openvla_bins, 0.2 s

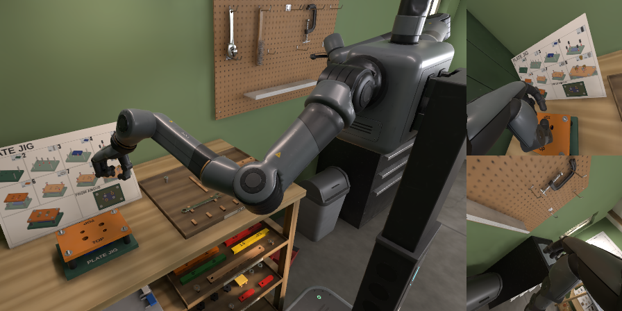R 481 -388 1378, 29 72 64, 28 -70 66, 96, tips 17 -13 122, 29 106 123, 6 107 125, -18 107 121. L -344 68 845, -3 87 48, 97 15 -21, 6, tips 17 -30 107, 25 -62 108, 6 -44 74, -13 -40 66. Base. Camera 687, 1 -87 -49

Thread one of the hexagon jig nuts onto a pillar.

128 128 128 128 128 128 255 128 128 128 128 128 128 128 128 128 128 128 128 156 128 145 126 153 141 19 128 128 128 128 128 128 128 128 128 128 128 128 128 128 128
